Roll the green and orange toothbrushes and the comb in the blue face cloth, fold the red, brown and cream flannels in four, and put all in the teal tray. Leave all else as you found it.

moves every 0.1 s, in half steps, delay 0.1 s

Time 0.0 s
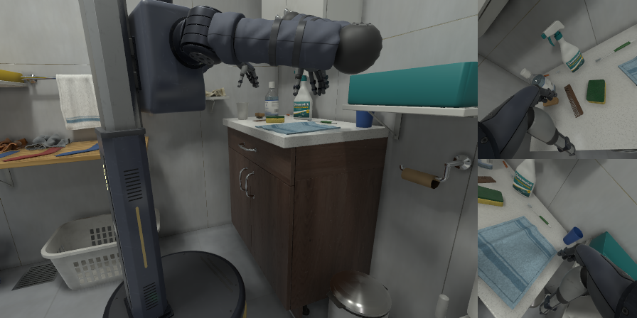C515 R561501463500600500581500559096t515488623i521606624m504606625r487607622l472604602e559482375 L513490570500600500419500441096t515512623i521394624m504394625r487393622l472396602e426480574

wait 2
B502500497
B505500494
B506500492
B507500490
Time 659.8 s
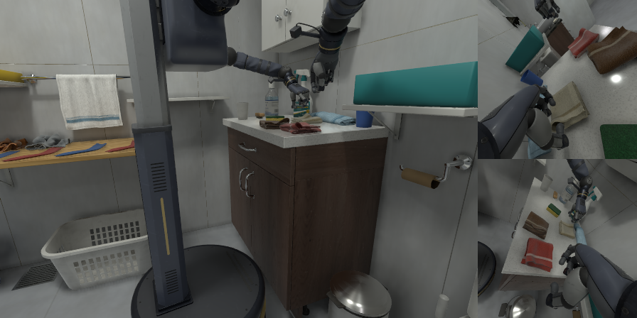C515 R564503446500600500509500600025t517520606i517575608m506544575r490540566l479539560e548446344 L574520546514599498460507591024t517480606i516425608m506457574r490460566l478461559e487450580

L486476499505492504500
L487476498506492505500
L487478498505492506500
L488480499502494504500
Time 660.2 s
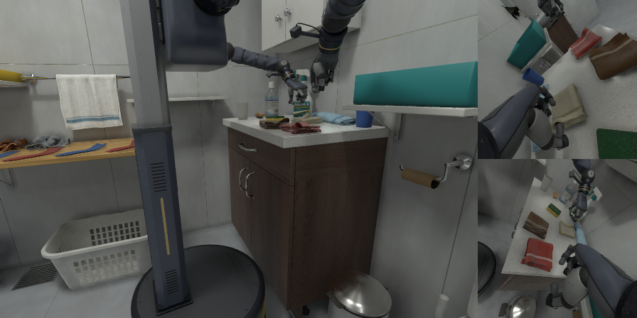C515 R564503446500600500509500600025t517520606i517575608m506544575r490540566l479539560e548446344 L572515546511599503455503589024t517480606i516425608m506457574r490460566l478461559e484444582

L493486500503496502500
L496492499
hold
hold
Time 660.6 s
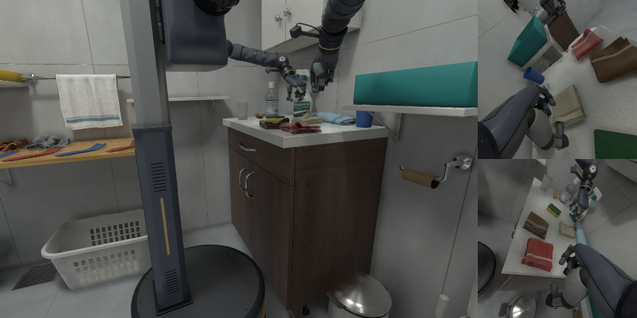C515 R564503446500600500509500600025t517520606i517575608m506544575r490540566l479539560e548446344 L570512546509599505452500588024t517480606i516425608m506457574r490460566l478461559e483442582

hold
R497500508498500499500
R493502517497498500500
R487504535497496500500
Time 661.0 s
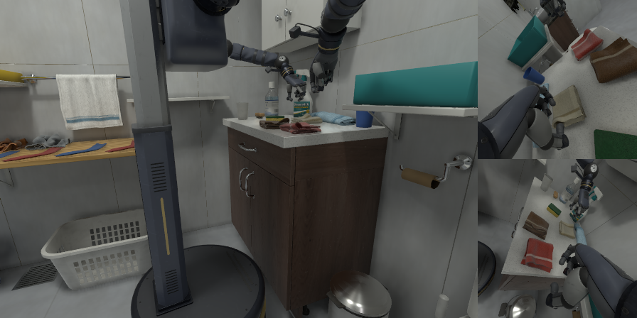C515 R563504448500600499508501600025t517520606i517575608m506544575r490540566l479539560e550447346 L570512546509599505452500588024t517480606i516425608m506457574r490460566l478461559e483442582

R482506549497496500500
R478506561496494499500
R475508568496494499500
R473508572496494499500
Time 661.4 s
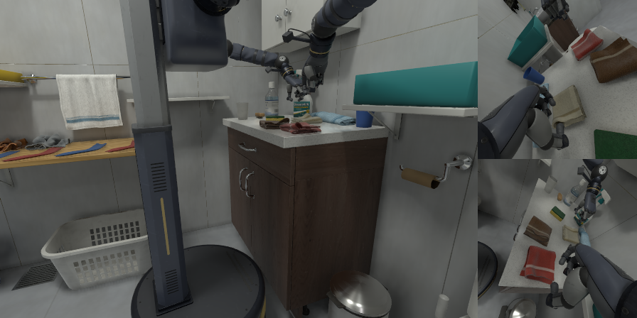C515 R559505460500600497504503600025t517520606i517575608m506544575r490540566l479539560e559453358 L570512546509599505452500588024t517480606i516425608m506457574r490460566l478461559e483442582

R473508572496494499500
R473510572494494498500e541516586
R473510572494492498500e535516589
R474512570494492501500e526520588
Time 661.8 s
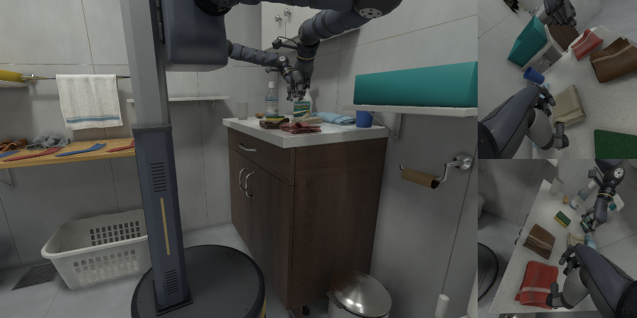C515 R552508478501600491498509600025t517520606i517575608m506544575r490540566l479539560e568458377 L570512546509599505452500588024t517480606i516425608m506457574r490460566l478461559e483442582

R474516570496494502500e520520586
R475518568496494499500
R476520567496494499500
R476526564496494499500
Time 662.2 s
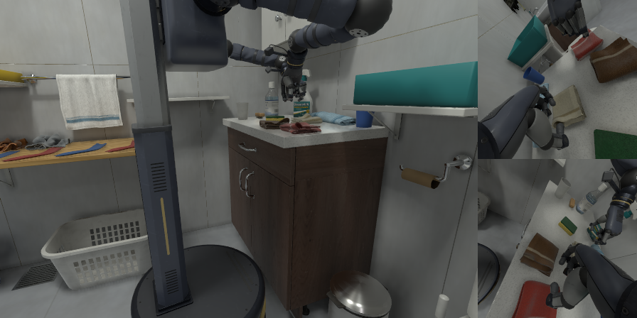C515 R547511491500599488494512599025t517520606i517575608m506544575r490540566l479539560e571462396 L570512546509599505452500588024t517480606i516425608m506457574r490460566l478461559e483442582

R477530562496492499500
R478534561496492499500
R481538558496494499500
R481542550497496498500
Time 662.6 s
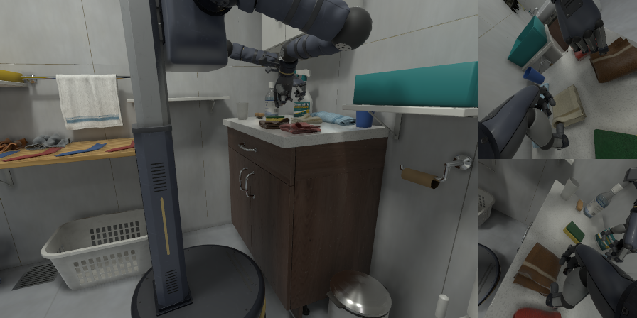C515 R542519505501599484489516598025t517520606i517575608m506544575r490540566l479539560e570466413 L570512546509599505452500588024t517480606i516425608m506457574r490460566l478461559e483442582

R482544546497496498500
R486542539498496499500
R489538532497496500500
R492528521
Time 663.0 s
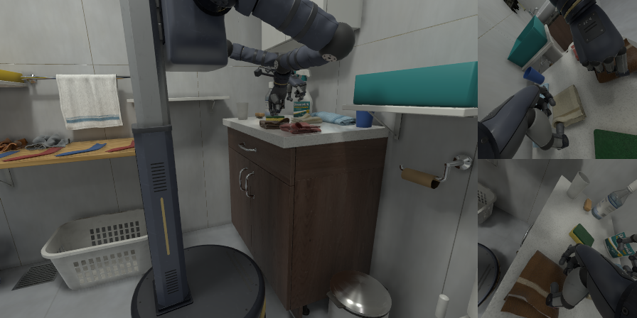C515 R539529513503598481486520597025t517520606i517575608m506544575r490540566l479539560e566471423 L570512546509599505452500588024t517480606i516425608m506457574r490460566l478461559e483442582

R496516512
R499508504
hold
hold
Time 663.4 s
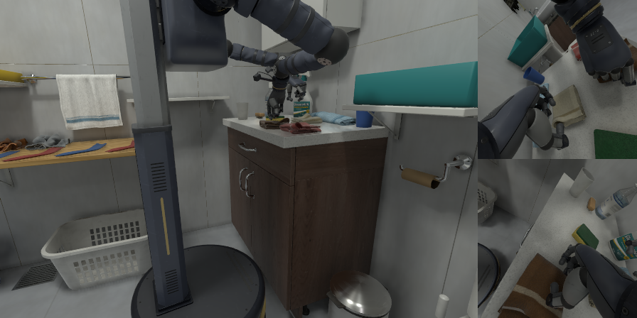C515 R539531515503598481486519597025t517520606i517575608m506544575r490540566l479539560e565472425 L570512546509599505452500588024t517480606i516425608m506457574r490460566l478461559e483442582

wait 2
R498502499
R498504499
R500506500
R499508502
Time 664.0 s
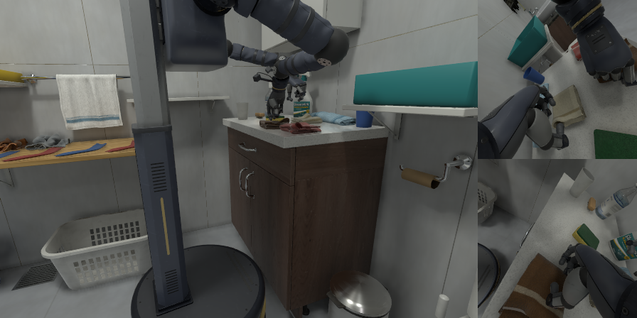C515 R539532515503598481486519597025t517520606i517575608m506544575r490540566l479539560e565472425 L570512546509599505452500588024t517480606i516425608m506457574r490460566l478461559e483442582

R499510502
R500512500
R500512500
R500510500
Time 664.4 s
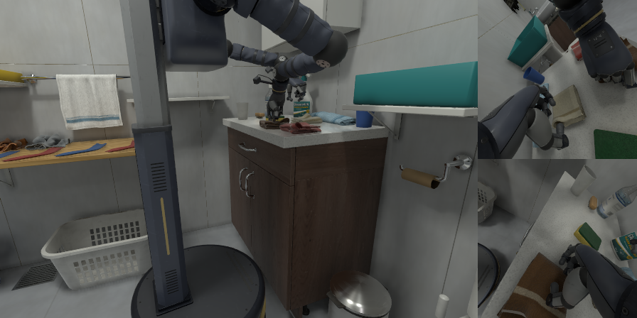C515 R539534515503598481486519597025t517520606i517575608m506544575r490540566l479539560e564474425 L570512546509599505452500588024t517480606i516425608m506457574r490460566l478461559e483442582

R500510500
R499510502e499500502
R499510502e500498503
R500510500501500498500
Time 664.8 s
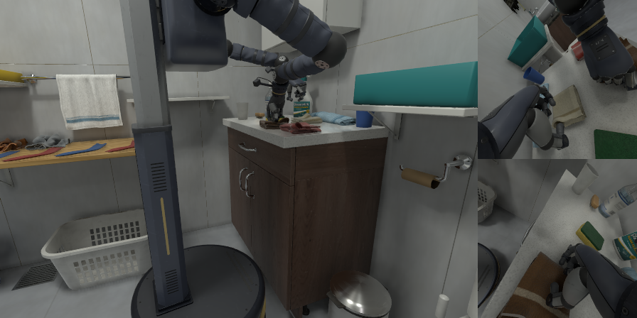C515 R538536516503598481486519597025t517519606i517575608m506544575r490540566l479539560e564474425 L570512546509599505452500588024t517480606i516425608m506457574r490460566l478461559e483442582

R500510500
R500510500t499500500
R500510500
R500508500
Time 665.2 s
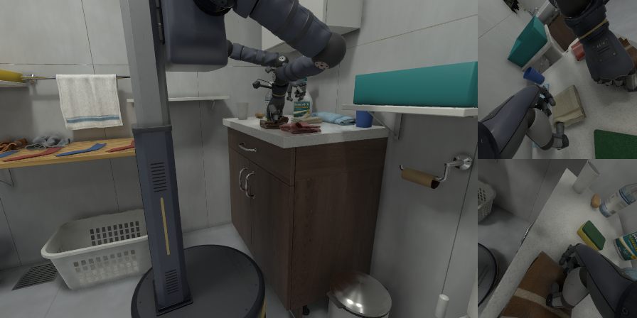C515 R538538516503598481486519597025t516519606i517574607m506544575r490540566l479539560e563474426 L570512546510599505452500588024t517480606i516425608m506457574r490460566l478461559e483442582

hold
hold
hold
hold
Rt499500501i499501501
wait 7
R501508498i500499500
R501508496t500503500i500496499m500500499r500500499l500500499
Rt501507499i501493498m500500497r500500497l500500497
R502508494t501510498i502490497
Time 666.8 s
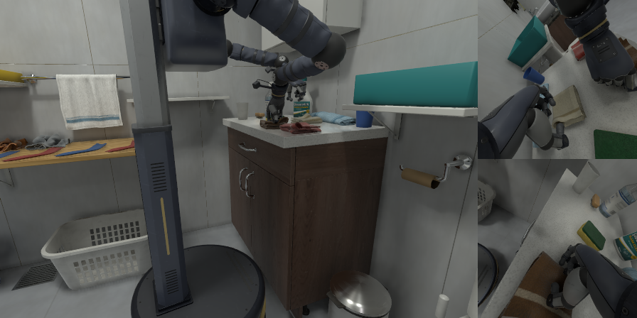C515 R538538515503598481486519597020t516521605i517569606m507544573r490540564l479539558e563475425 L570512546509599505452500588024t517480606i516425608m506457574r490460566l478461559e483442582

R502506494t501511498i501491497m500500497r500500497l501500497
R501506496t501511498i501493498m500500497r500500497l501501498
R501506496t501509499i501495500m500500497l501501498
R501506496t501508499i500496500m500500497r500500497l500500498
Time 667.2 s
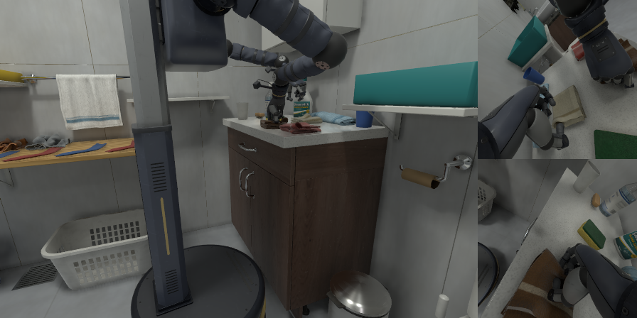C515 R539538514504598481486519597007t517530604i519561604m507544569r490540561l479540555e564475424 L570512546509599505452500588024t517480606i516425608m506457574r490460566l478461559e483442582

R499508494t501508499i500495500m500500497l500500498
R499508494t501508499i500494499m500500497r500501497l500500498
R500508493t501508499i501493499m500500497l500501498
Rm500500497r500501498l500501498
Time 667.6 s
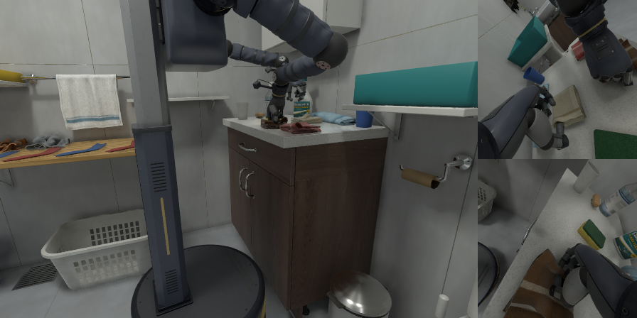C515 R539538514503598482486519597002t517535604i518560606m507544565r490541558l479540553e564475423 L570512546509599505452500588024t517480606i516425608m506457574r490460566l478461559e483442582

R500508493t501507498i501492497m500501498
Rt501507498m500501498r499501499l500501499
Rt502508498i502491497r499501499
hold
Rr500501499
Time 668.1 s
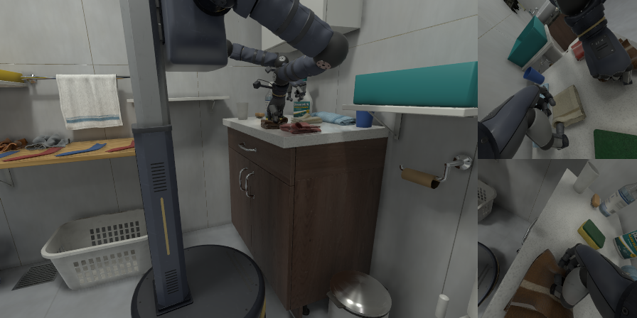C515 R539538513503598482486519597002t517536604i519560606m507545563r490542556l478542551e564475423 L570512546509599505452500588024t517480606i516425608m506457574r490460566l478461559e483442582

Rt501508497i501490496
hold
hold
R502508494
hold
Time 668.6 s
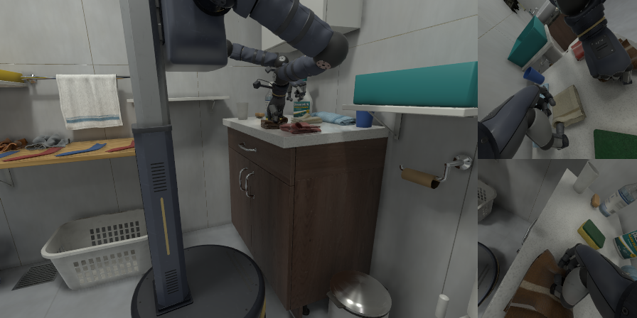C515 R539538513503598482486519597001t517536604i518559607m507545563r490543556l478542551e564474423 L570512546510599505452500588024t517480606i516425608m506457574r490460566l478461559e483442582

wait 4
R501502498
R501502496t501508497
R500498493499500502500
R501490491t502509497
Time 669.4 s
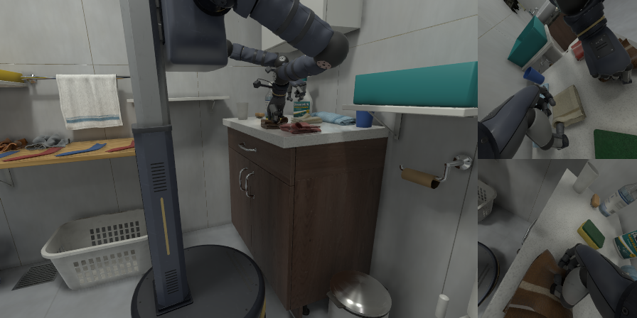C515 R539537513503598481486519597000t517536604i518558607m507545563r490543556l478542551e564474423 L570512546509599505452500588024t517480606i516425608m506457574r490460566l478461559e483442582

R502484494i502491496
R502480494497500500500t501509496i502491496
R501476496
R499476494496500499500i501490495
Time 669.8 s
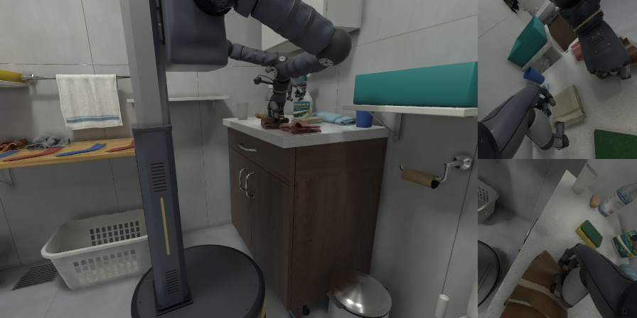C515 R539533512503598480486520597000t518537605i519558607m507545562r490543556l478542551e566472422 L570512546509599505452500588024t517480606i516425608m506457574r490460566l478461559e483442582

R500478493496500499500
R501476491496500499500t501510495
R501476491493500500500
R501478491
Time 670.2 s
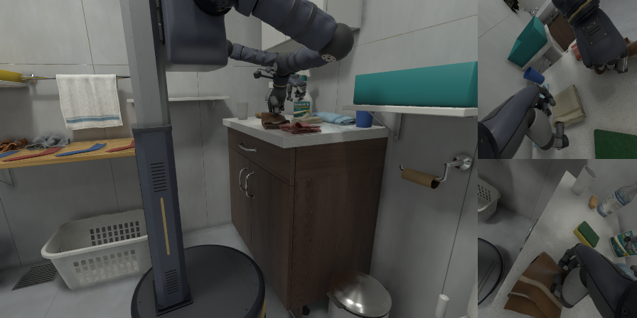C515 R539528510503597476486525596000t517537605i519557607m507545562r490543556l478542551e567469423 L570512546509599505452500588024t517480606i516425608m506457574r490460566l478461559e483442582

R500482493496500499500
R502484494496500499500
R501488496
R500492497497500500500
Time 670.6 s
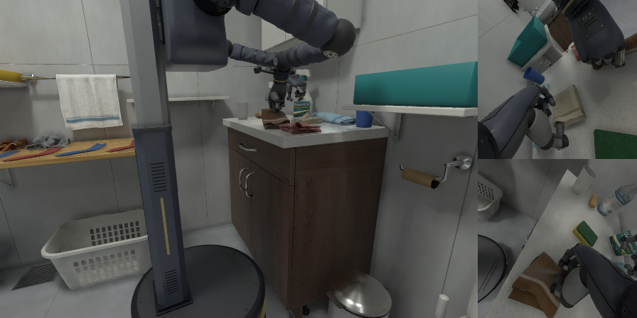C515 R540524508504596473486527595000t517537605i519557607m507545562r490543556l478542551e568467423 L570512546509599505452500588024t517480606i516425608m506457574r490460566l478461559e483442582

hold
hold
hold
hold
R501496498
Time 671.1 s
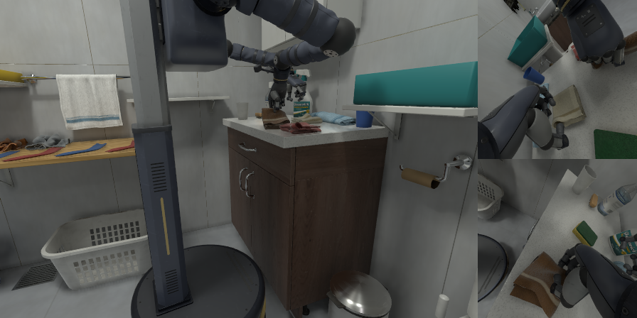C515 R540524508503596472486528595000t517537605i519557607m507545562r490543556l478542551e568467423 L570512546509599505452500588024t517480606i516425608m506457574r490460566l478461559e483442582

R501490496
R503484492498498499500
R505478489
R507470487498500499500
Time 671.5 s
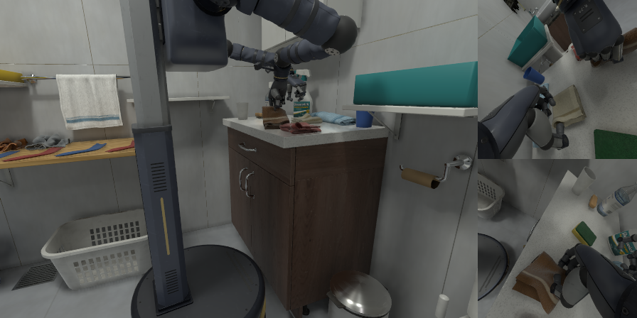C515 R540520507504596472485528595000t517537605i519557607m507545562r490543556l478542551e569465422 L570512546509599505452500588024t517480606i516425608m506457574r490460566l478461559e483442582

R507466487498500499500
R507466487
R509466487497498500500
R509466487497498500500e510474493
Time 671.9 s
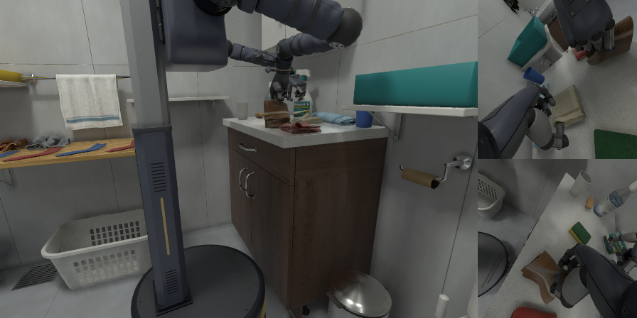C515 R542512503505595470485530594000t517537605i519557607m507545562r490543556l478542551e571461420 L570512546509599505452500588024t517480606i516425608m506457574r490460566l478461559e483442582

R511466488
R511466488498498499500
R513466489
R514466491
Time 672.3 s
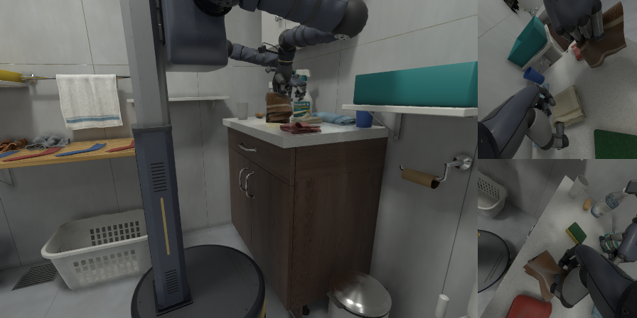C515 R545504501506595470484531594000t517537605i519557607m507545562r490543556l478542551e573456418 L570512546509599505452500588024t517480606i516425608m506457574r490460566l478461559e483442582

R514466491499498502500
R514466491
R513468489500498500500
R511470491
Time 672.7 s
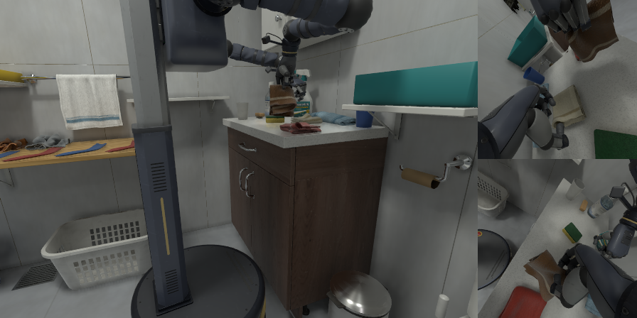C515 R548497499506595470482530594000t518537605i519557607m507545562r490543556l478542551e574452416 L570512546509599505452500588024t517480606i516425608m506457574r490460566l478461559e483442582

R510474493
R506482495
R504488498
R503494500
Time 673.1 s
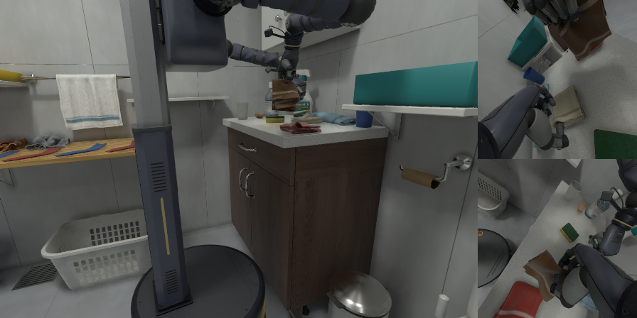C515 R549494498506595470482531594000t518537605i519557607m507545562r490543556l478542551e575450414 L570512546509599505452500588024t517480606i516425608m506457574r490460566l478461559e483442582

hold
hold
R498500499500498500500
hold
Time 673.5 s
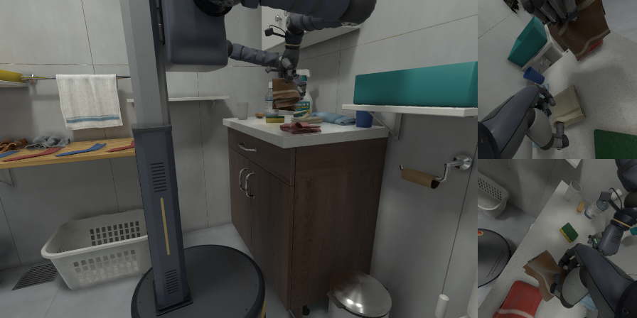C515 R549493498506595470482531593000t518537605i519557607m507545562r490543556l478542551e575450414 L570512546509599505452500588024t517480606i516425608m506457574r490460566l478461559e483442582

hold
hold
hold
hold
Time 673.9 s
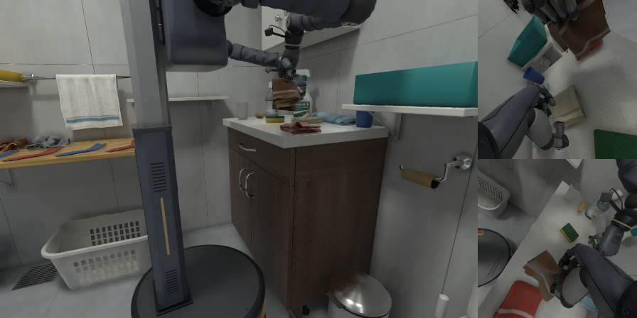C515 R549493498506595470481531593000t518537605i519557607m507545562r490543556l478542551e575450414 L570512546509599505452500588024t517480606i516425608m506457574r490460566l478461559e483442582

hold
hold
hold
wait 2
R503496500
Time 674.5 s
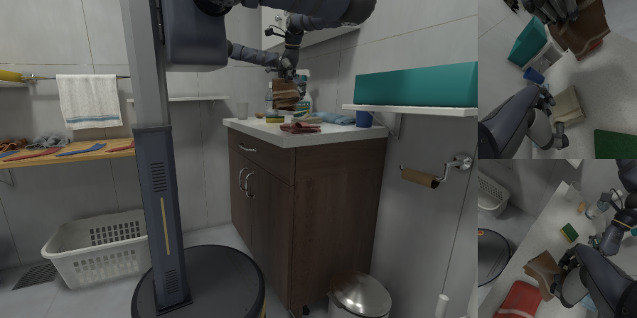C515 R549493498506595470481531593000t518537605i519557607m507545562r490543556l478542551e575450414 L570512546509599505452500588024t517480606i516425608m506457574r490460566l478461559e483442582

R505492496
R509488491
R513484489
R518478486502498501500
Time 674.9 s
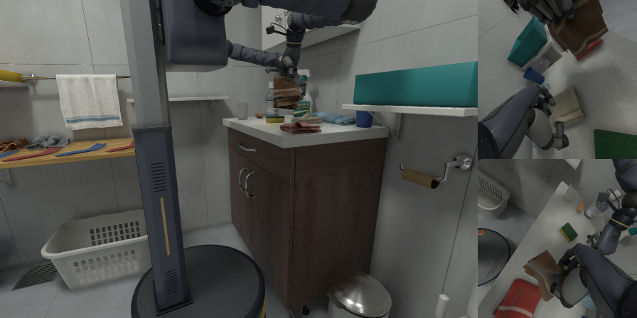C515 R552490496506595470481530593000t518537605i519557607m507545562r490543556l478542551e575449413 L570512546509599505452500588024t517480606i516425608m506457574r490460566l478461559e483442582

R523472482
R529466477503498500500
R533460475
R535458471502498501500
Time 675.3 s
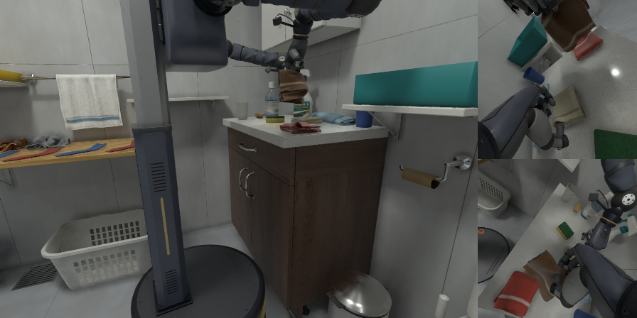C515 R558484492506596472480529594000t518537605i519557607m507545562r490543556l478542551e576445407 L570512546509599505452500588024t517480606i516425608m506457574r490460566l478461559e483442582

R538456471502496501500e502474470
R541456470
R541458468502498501500
R541460468502496501500
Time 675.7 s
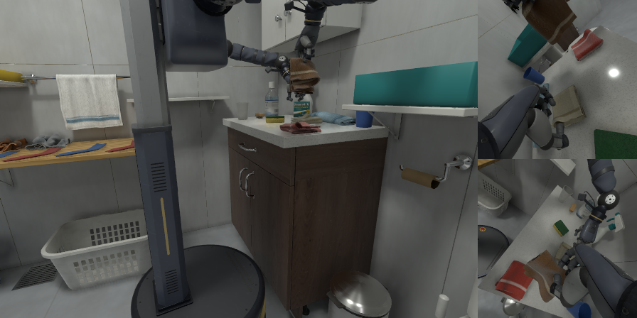C515 R567473484506596474477527594000t518537605i519557607m507545562r490543556l478542551e576441400 L570512546509599505452500588024t517480606i516425608m506457574r490460566l478461559e483442582

R543462467503496500500
R546466467
R546468467502498501500
R547468465502498501500
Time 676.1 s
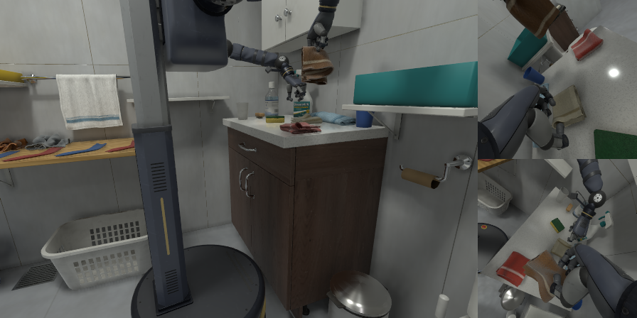C515 R576467478506597476475525594000t518537605i519557607m507545562r490543556l478542551e575438393 L570512546509599505452500588024t517480606i516425608m506457574r490460566l478461559e483442582

R548470463502498501500
R548474463502496501500
R548476463503496500500
R548478463
